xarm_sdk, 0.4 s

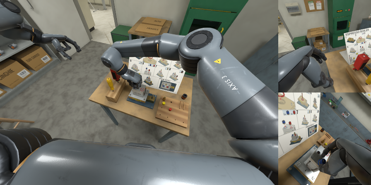R 481 65 973, -1 0 -100, -9 -100 0, 11, tips 17 27 123, 25 66 125, 6 44 73, -13 40 66. L 577 433 1114, -10 -49 -87, -98 21 0, 61, tips 17 -8 124, 27 -85 125, 6 -86 124, -13 -40 67. Base. Head 5 56. Camera 121 7 1434, 56 5 -83, 9 -100 0
right.set_servo_cartesian([481.0, 65.1, 972.6, -180.0, 0.5, -5.3])
right.set_gripper_position(97)
right.move_thumb(16.7, 27.4, 123.4)
right.move_index(25.2, 65.6, 124.9)
right.move_middle(5.6, 44.1, 73.5)
right.move_ring(-13.1, 40.4, 65.7)
left.set_servo_cartesian([576.9, 433.3, 1113.8, -179.8, -30.1, -102.0])
left.set_gripper_position(538)
left.move_thumb(16.7, -8.2, 123.5)
left.move_index(27.0, -85.0, 125.1)
left.move_middle(5.6, -85.8, 124.1)
left.move_ring(-13.1, -40.1, 66.6)
base.move(0.0, 0.0, 0.0)
head.move(5.3, 56.0)

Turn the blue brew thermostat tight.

right.set_servo_cartesian([483.0, 64.0, 972.8, -179.9, 0.5, 44.6])
right.set_gripper_position(95)
right.move_thumb(16.9, 27.5, 123.4)
right.move_index(24.9, 65.2, 124.9)
right.move_middle(5.6, 44.1, 75.1)
right.move_ring(-13.2, 40.3, 66.9)
left.set_servo_cartesian([576.9, 433.4, 1113.7, -179.8, -30.0, -102.0])
left.set_gripper_position(539)
left.move_thumb(16.8, -8.2, 123.5)
left.move_index(26.9, -85.2, 125.1)
left.move_ring(-13.4, -40.9, 65.9)
